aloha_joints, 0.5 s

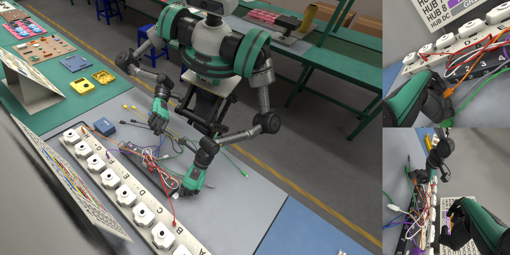R joints 52 35 -69 126 1 -66 15, 483 17 161, 72 -14 -68, 44 85 29, 12, tips 17 28 107, 17 67 108, 6 43 75, -10 40 66, -22 39 60. L joints 20 34 -22 104 21 -69 40, 530 223 -4, 1 -12 -99, -99 -16 0, 14, tips 18 -26 107, 17 -67 108, 7 -44 74, -10 -40 66, -21 -39 59. Torso joints 274. Base. Camera 860 415 796, -58 -34 -74, -56 83 6
[0.342, 0.598, -0.391, 1.819, 0.360, -1.208, 0.696, 0.15, 0.018, -0.026, 0.107, 0.017, -0.067, 0.108, 0.007, -0.044, 0.074, -0.010, -0.040, 0.066, -0.021, -0.039, 0.059, 0.909, 0.607, -1.204, 2.208, 0.011, -1.143, 0.261, 0.13, 0.017, 0.028, 0.107, 0.017, 0.067, 0.108, 0.006, 0.043, 0.075, -0.010, 0.040, 0.066, -0.022, 0.039, 0.060, 0.274, 0.000, 0.000, 0.000]

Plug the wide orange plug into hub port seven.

[0.334, 0.600, -0.391, 1.817, 0.357, -1.197, 0.696, 0.08, 0.017, -0.032, 0.106, 0.017, -0.062, 0.108, 0.007, -0.044, 0.074, -0.010, -0.040, 0.066, -0.021, -0.039, 0.059, 0.910, 0.605, -1.204, 2.206, 0.012, -1.144, 0.261, 0.13, 0.018, 0.027, 0.107, 0.017, 0.067, 0.108, 0.006, 0.043, 0.075, -0.010, 0.040, 0.066, -0.021, 0.039, 0.060, 0.274, 0.000, 0.000, 0.000]
